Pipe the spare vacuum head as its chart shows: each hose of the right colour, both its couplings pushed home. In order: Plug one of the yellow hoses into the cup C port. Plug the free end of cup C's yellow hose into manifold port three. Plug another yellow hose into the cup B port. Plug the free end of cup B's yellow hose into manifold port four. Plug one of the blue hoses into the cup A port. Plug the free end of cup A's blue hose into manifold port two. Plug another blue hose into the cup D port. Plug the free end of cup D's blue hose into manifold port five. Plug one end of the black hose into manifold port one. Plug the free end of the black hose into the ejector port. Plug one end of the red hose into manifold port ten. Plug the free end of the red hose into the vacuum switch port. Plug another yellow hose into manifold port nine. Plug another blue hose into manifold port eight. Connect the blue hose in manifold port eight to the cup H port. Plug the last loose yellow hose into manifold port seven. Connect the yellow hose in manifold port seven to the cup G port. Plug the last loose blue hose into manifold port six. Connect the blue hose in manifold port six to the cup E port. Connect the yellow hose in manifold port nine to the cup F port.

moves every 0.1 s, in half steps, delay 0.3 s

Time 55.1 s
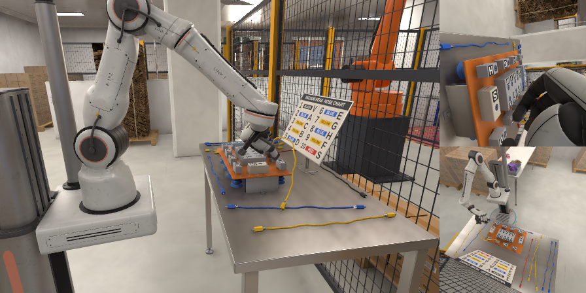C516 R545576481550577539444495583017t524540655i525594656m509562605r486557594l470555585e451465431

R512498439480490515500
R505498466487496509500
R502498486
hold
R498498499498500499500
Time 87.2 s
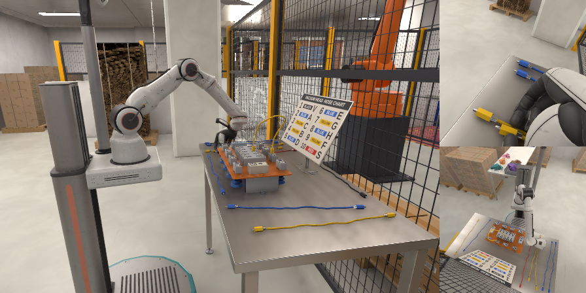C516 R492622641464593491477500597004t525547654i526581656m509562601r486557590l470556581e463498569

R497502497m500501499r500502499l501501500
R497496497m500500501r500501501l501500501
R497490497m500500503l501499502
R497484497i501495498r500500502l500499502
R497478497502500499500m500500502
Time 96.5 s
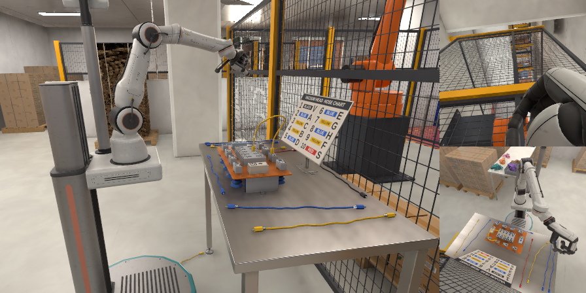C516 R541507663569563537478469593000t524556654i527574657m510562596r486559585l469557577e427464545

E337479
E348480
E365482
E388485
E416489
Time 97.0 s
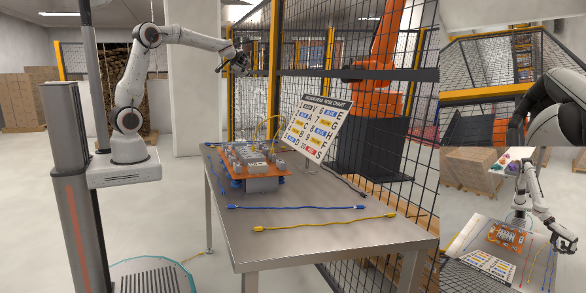C516 R541507663569563537478469593000t524556654i527574657m510562596r486559585l469557577e427464545

E446493
hold
hold
hold
hold
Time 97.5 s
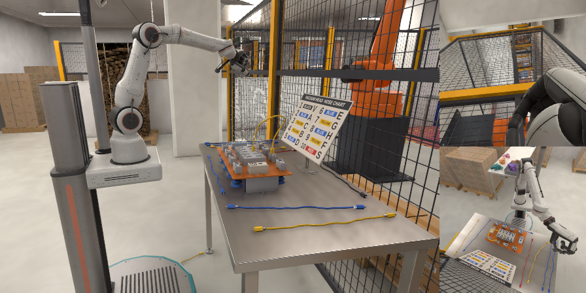C516 R541507663569563537478469593000t524556654i527574657m510562596r486559585l469557577e427464545

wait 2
R498500493
R489510480498498506500t500500499i500500499m499500502r500500501l501500501
R477522463495494513500t500493501i499509500m499500503r500500503l501500502
R464538439491492520500t500486502i498517500m499501505l500500504
R456550422487490528500t500485502i498517500m500502505r500500503l500500504
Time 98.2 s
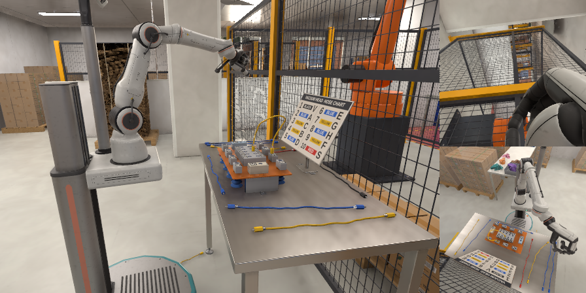C516 R541508663568563537478469593000t524556654i527574657m510562596r486559585l469557577e426464545

R448558414484490531500m500500503r500500503
R444564407483490535500t500496499m500500503r500500503l500500502
R444566407480492536500r500500503l500499502
R444564407478492536500m500499502r500499502
R441566408478492538500m500499502r500499502l501499501
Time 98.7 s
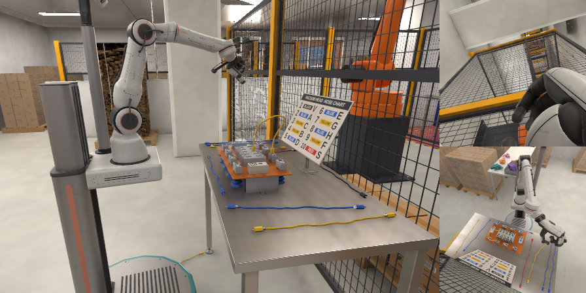C516 R529521645550579535476474594016t524540656i525593656m509563602r486559590l469557582e421462538

R443562411478494538500
R441566408476494537500r500499501l501500501
R441564408476494537500
R439566408474494537500
R443562411474494537500
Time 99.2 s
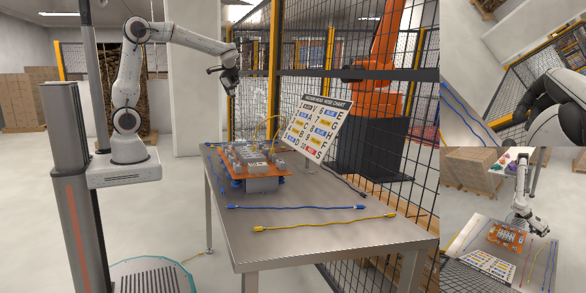C516 R513538622523594524477482596017t524539655i524593656m509562605r486558593l470555584e419461535

R444562413474494537500
R450554423477494533500
R458542438481496526500
R470530455487496519500
R484514475493498511500
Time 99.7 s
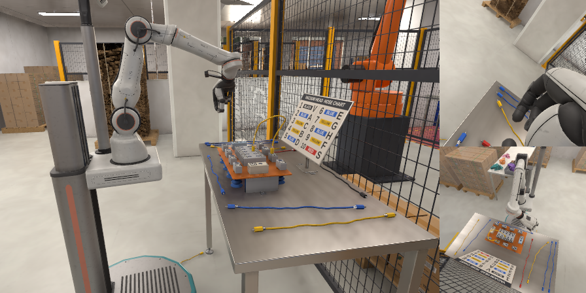C516 R495556595488599502475495597017t524539655i524593656m509562605r486557594l470556585e423462533

R494504492
hold
hold
hold
hold
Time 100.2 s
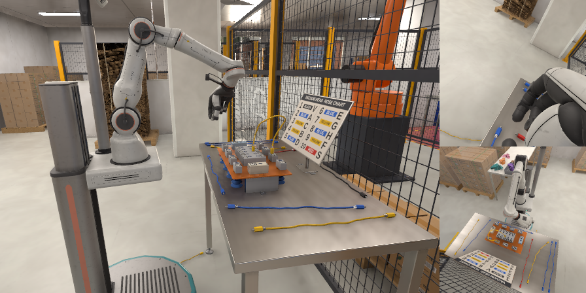C516 R489562587477597494474499596017t524539655i524593656m509562605r486557594l470556585e425462533

hold
R498500499
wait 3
B499501500
B495503500
B488506500
B482509500
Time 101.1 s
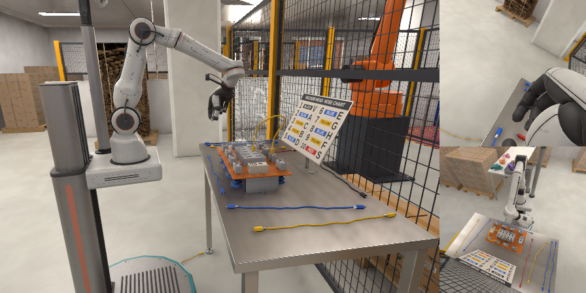C516 R489562587477597494473500596017t524539655i524593656m509562605r486557594l470556585e426462534

B476512500
B471515501
B465518501
R496498499 B460520500
B456523500
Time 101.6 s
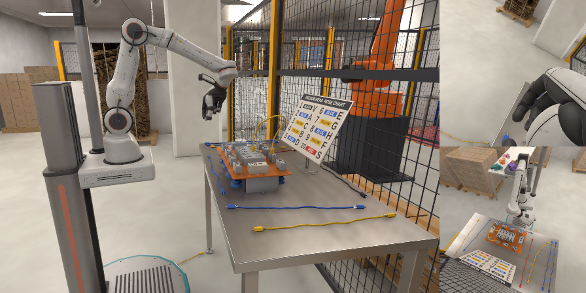C516 R477562589477597494473500596017t524539655i524593656m509562605r486557594l470556585e414462536

B451526501
B447527501
B444528500
B440531500
B439532501
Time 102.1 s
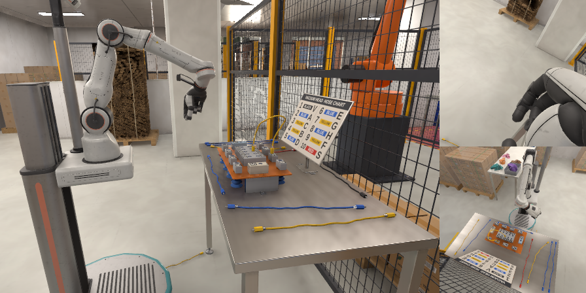C516 R449562594477597494473500596017t524539655i524593656m509562605r486557594l470556585e386462540

B437532501
B436533501
B437533501
B437532501
B437532500
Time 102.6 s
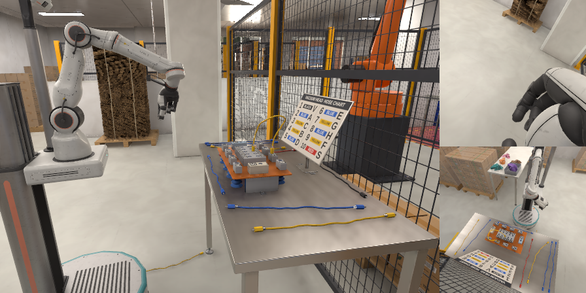C516 R411562601477597494473500596017t524539655i524593656m509562605r486557594l470556585e349462547

B438532500
B439531501
B442530501
B446528501
B449527500
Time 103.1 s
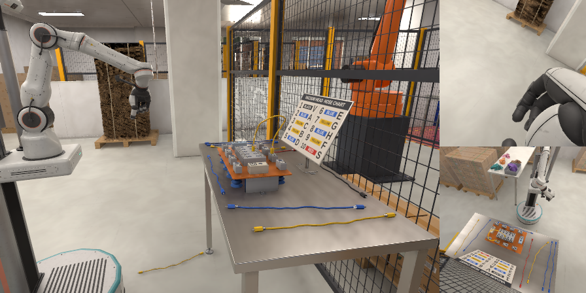C516 R373562607477597494473500596017t524539655i524593656m509562605r486557594l470556585e310462553

B452524500
B456522501
B461520501
B467517500
B473514500
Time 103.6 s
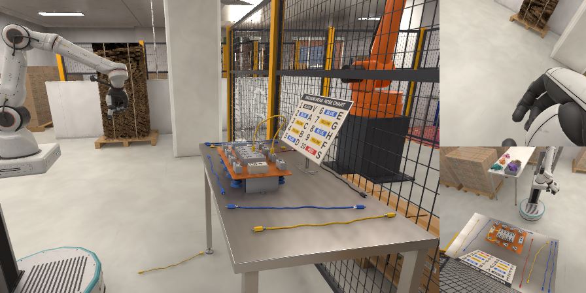C516 R343562612477597494472500596017t524539655i524593656m509562605r486557594l470556585e280462558

B479511500
B484508500
B490505500
hold
hold
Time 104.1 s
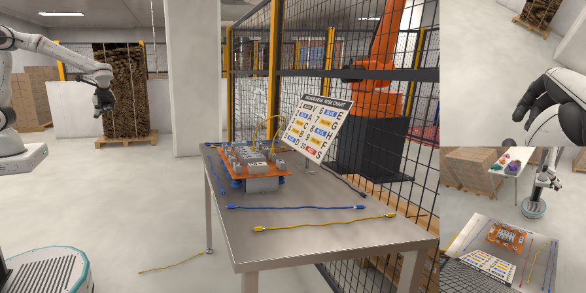C516 R328562615477597494472500596017t524539655i524593656m509562605r486557594l470556585e266462560

hold
hold
hold
hold
R499504498
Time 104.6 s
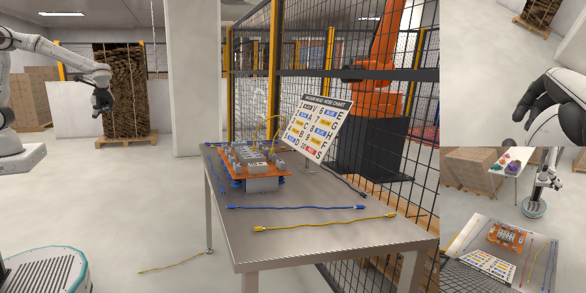C516 R326562615477597494472500596017t524539655i524593656m509562605r486557594l470556585e264462561

R499510498e500512500
R498520499e498524499
R498528499e498532499
R499534498e500538500
R499542498e502542501
R499550498e504544501
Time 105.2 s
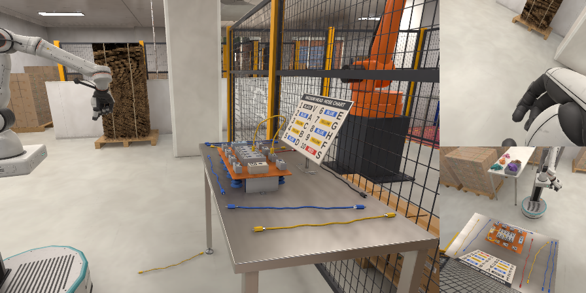C516 R326566615477597494473500596017t524540655i524593656m509562605r486557594l470556585e264465561

R498552499e504544501
R500546500e502542501
R499540498e500540500
R499536498e498540499
R499536498e498542499
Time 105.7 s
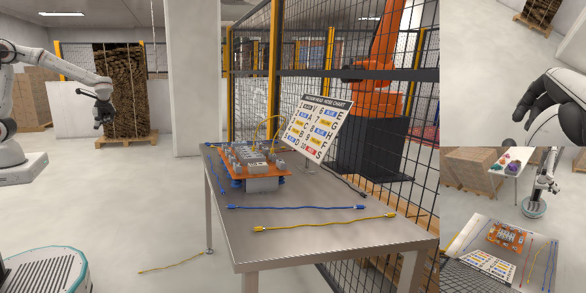C516 R326580615477597494473500596017t524540655i524593656m509562605r486557594l470556585e264478561

R498538499e498542499
R498542499e500542500
R499540498e500542500
R499542498e500542500
R499540498e500542500
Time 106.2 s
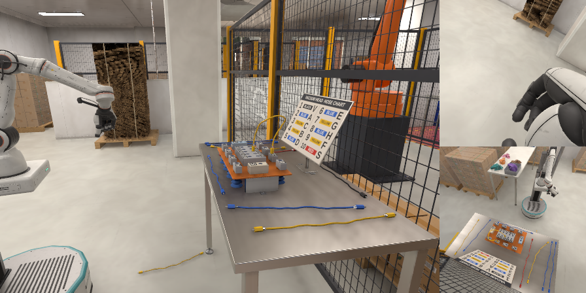C516 R326591615477597494473500596017t524540655i524593656m509562605r486557594l470556585e264490561

R498540499e500542500
R498538499e500542500
R499540498e500542500
R501538498e500540500
R501540498e500540500
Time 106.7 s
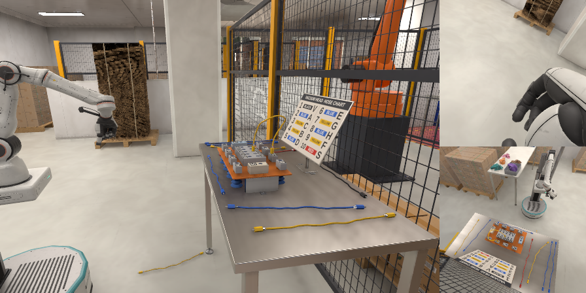C516 R326602615477597494472500596017t524540655i524593656m509562605r486557594l470556585e264501561

R498540499e500540500
R498538499e498540499
R498540499e500542500
R499538498e498542499
R499540498e500542500
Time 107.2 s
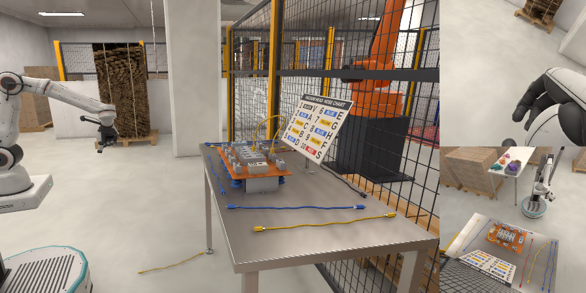C516 R326613615477597494473500596017t524540655i524593656m509562605r486557594l470556585e264512561

R499540498e500542500
R498540499e500542500
R500540500e500542500
R501536498e498540499
R499530498e496540499
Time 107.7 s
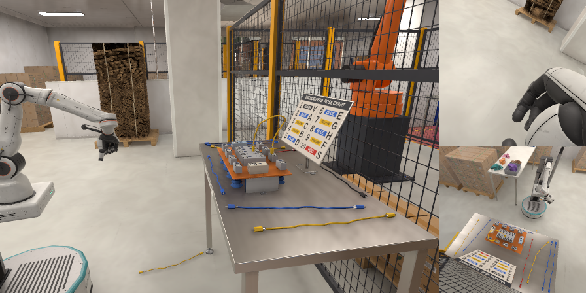C516 R326625615477597494473500596017t524539655i524593656m509562605r486557594l470556585e264524561

R498520499e496532499
R498514499e498518499
hold
hold
hold
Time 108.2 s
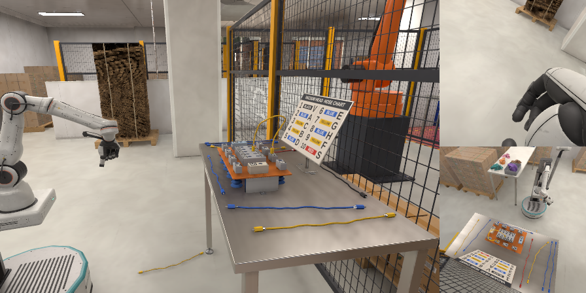C516 R326632615477597494472500596017t524540655i524593656m509562605r486557594l470556585e263533561

hold
R501502498
R501508498e500510500
R498516499e498520499
R498524499e498528499
R498532499e500534500
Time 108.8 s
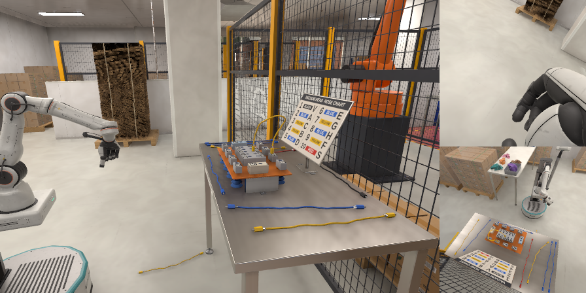C516 R326633615477597494473500596017t524539655i524593656m509562605r486557594l470556585e264533561

R499540498e502540501
R499548498e502542501
R500552500e504544501
R500548500e502544501
R499540498e500542500
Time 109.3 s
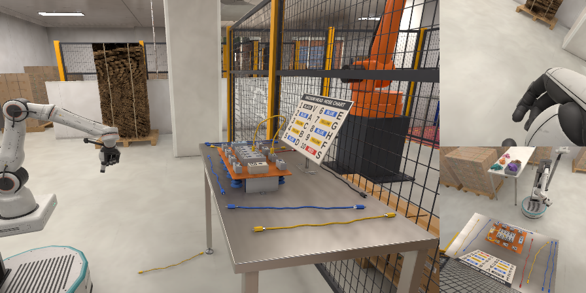C516 R326642615477597494472500596017t524539655i524593656m509562605r486557594l470556585e264541561

R499538498e498540499
R498540499e500540500
R498538499e500540500
R501538498e500540500
R501538498e500542500
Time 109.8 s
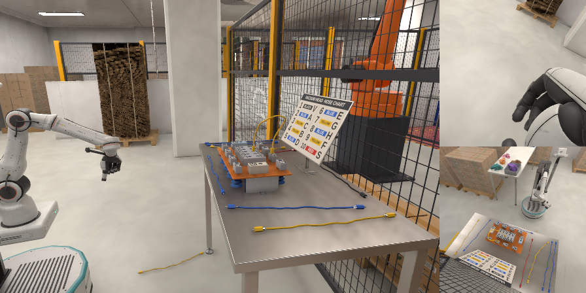C516 R326656615477597494473500596017t524539655i524593656m509562605r486557594l470556585e264554561

R498542499e500542500
R498540499e498542499
R498540499e500542500
R501538498e500542500
R501542498e500542500
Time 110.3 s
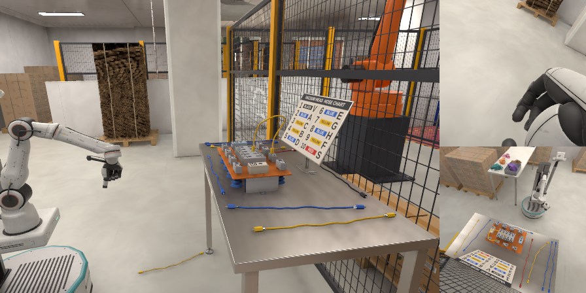C516 R326666615477597494473500596017t524540655i524593656m509562605r486557594l470556585e264563561

R498544499e500542500
R498540499e500540500
R498538499e500540500
R501538498e500540500
R501536498e498540499
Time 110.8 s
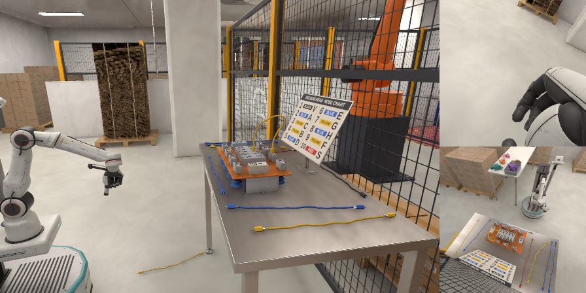C516 R326678615477597494472500596017t524540655i524593656m509562605r486557594l470556585e264577561

R498538499e498542499
R498540499e498542499
R500544500e500542500
R501540498e500542500
R499540498e500542500
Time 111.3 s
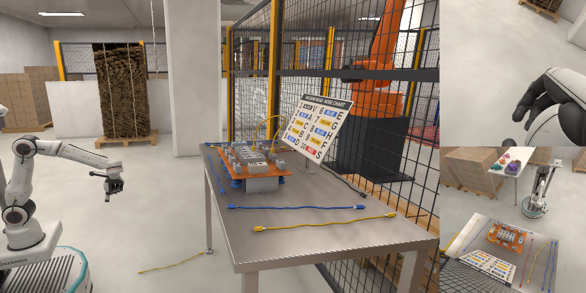C516 R326689615477597494472500596017t524539655i524593656m509562605r486557594l470556585e264588561

R498538499e498540499
R500534500e498540499
R500524500e496538499
R500518500e496526499
R498508499e498510499
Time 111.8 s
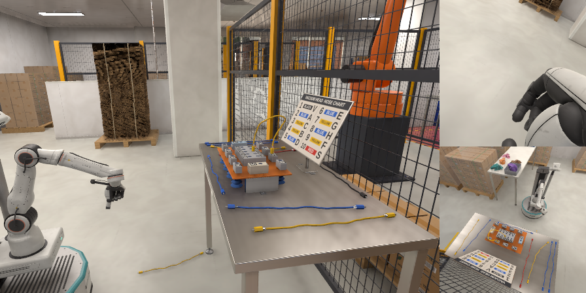C516 R326700615477597494472500596017t524539655i524593656m509562605r486557594l470556585e264600561

hold
hold
R502504499
R512520501
R526540505499500502500
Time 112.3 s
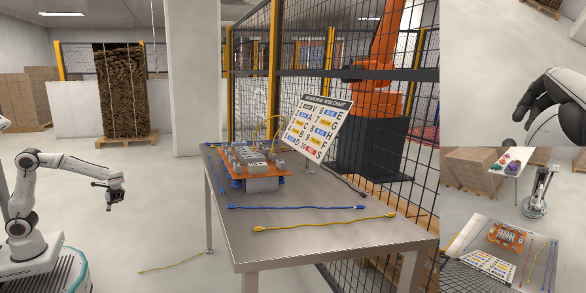C516 R326703615477597494472500596017t524539655i524593656m509562605r486557594l470556585e263603561

R540564507499500504500
R552584508499500504500
R559598510499500504500
R564604509
R564606509
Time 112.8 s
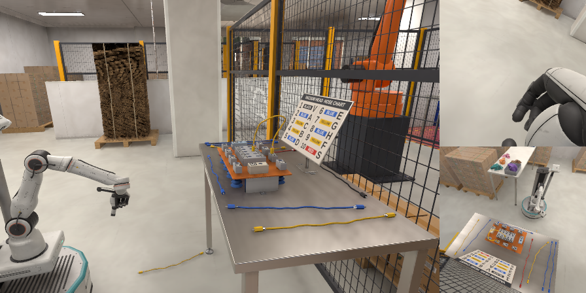C516 R333713616474596493472500596017t524539655i524593656m509562605r486557594l470556585e272606563

R563608511501502498500
R561608510
R562604508501502496500
R562606508501504496500
R561608510
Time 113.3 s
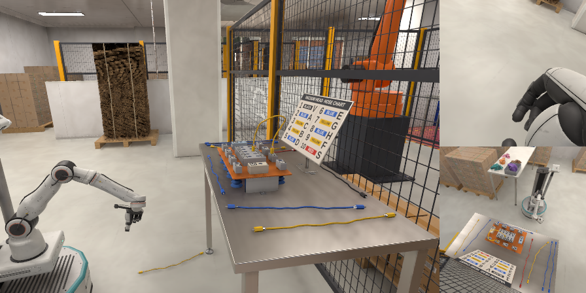C516 R351745619471595492473500596017t524540655i524593656m509562605r486557594l470556585e302627571

R559606510502504494500
R558606509502506492500
R559606510501506490500
R558606509501506490500
R554602508503506488500
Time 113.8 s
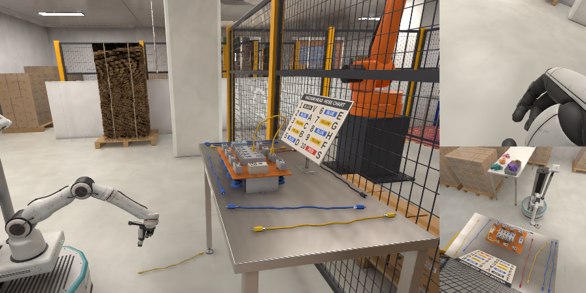C516 R368775622471596494476499597017t524540655i524593656m509562605r486557594l470556585e319653574

R548590507503506488500
R540570505501506490500
R528546503500504492500
R516522502502502492500
hold
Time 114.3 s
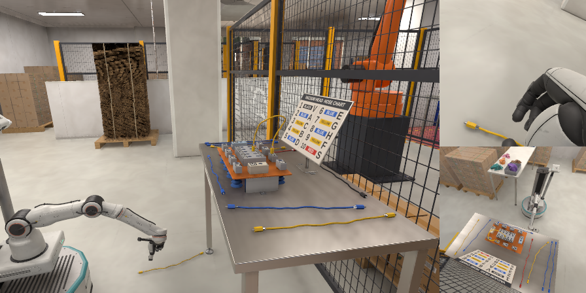C516 R380799624476597495481500598017t524540655i524593656m509562605r486557594l470556585e325676575

R502496501
hold
hold
hold
R500498500
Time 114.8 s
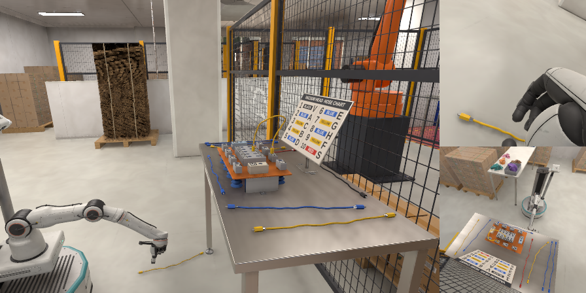C516 R383804625479598496482500598017t524540655i524593656m509562605r486557594l470556585e326682575

R502498501
hold
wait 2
R486514507500498500500
R472532513499496502500
R455554521499492504500
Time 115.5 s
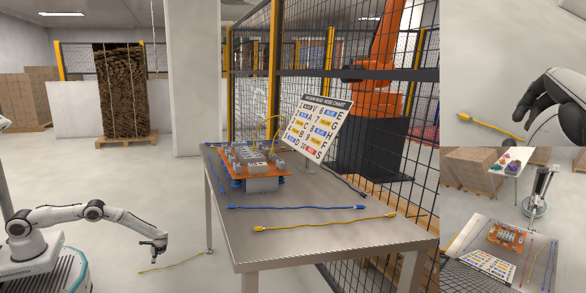C516 R384804625480598496482500598017t524540655i524593656m509562605r486557594l470556585e326683575

R445566529499490502500
R438574531499488502500
R441570527499488502500
R453556522499492502500
R467536514500496500500
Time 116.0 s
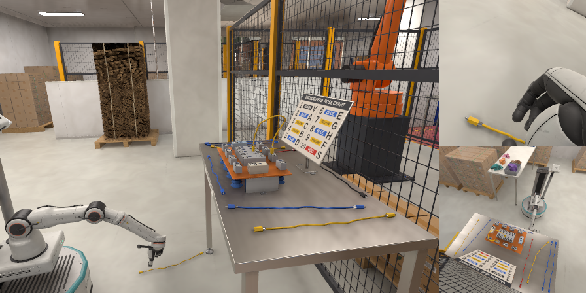C516 R373817630478597494476500597017t524540655i524593656m509562605r486557594l470556585e325690580

R484516506502498501500
hold
hold
hold
R491514502
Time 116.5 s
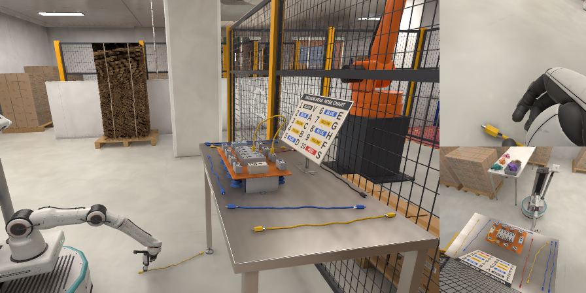C516 R363828634477597492470500595017t524540655i524593656m509562605r486557594l470556585e324695583

R482532505
R476544504500498500500
R479544502
R481540501
R485536500501500498500
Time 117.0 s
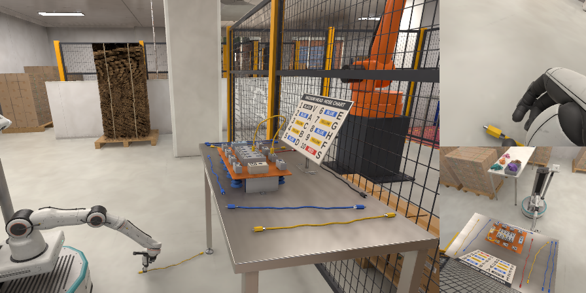C516 R361833635476597493470500595017t524540655i524593656m509562605r486557594l470556585e323700584

R492528500
R494518500
R496510499
hold
Rt499501501
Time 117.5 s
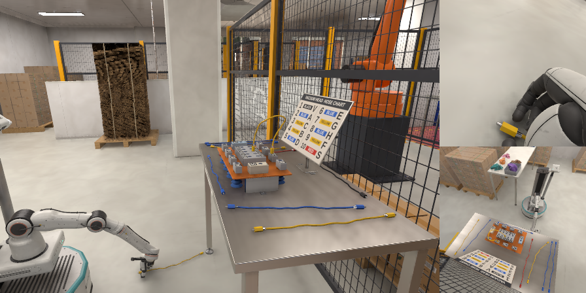C516 R357842635477597493469500595017t524539654i525593656m509562605r486557594l470556585e322706584

Rl500500499
Rt500504500i500497500m500500497r500500497l500500497
R496506499t500506499i500495499m500499495r500500496l501500496
R494502498r500500496l501501496
Rm500500495r500500496l501501496
R498500499t500501501i500500501m500500495r500500496l501501496
Rt500499501i500502501r500501496l500501497
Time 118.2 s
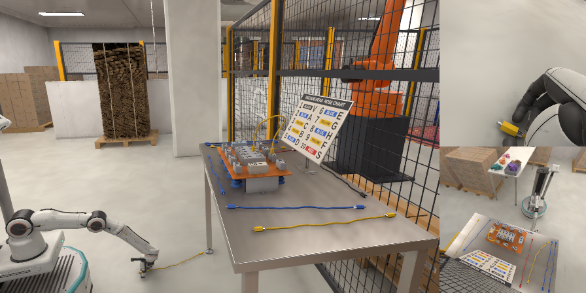C516 R357843635477597493469500595010t525544653i525589655m509561601r486557590l470556581e322706584

Rt500498501m500501496r499501497l500501497
Rt500501501i500499501m500501499r499502499l500500499
Rt500503500i500497500m500501499r499502499
Rt500505499i500496499m500501498r500502498l500501498
Rt500505499i500496499m500501496r500501497
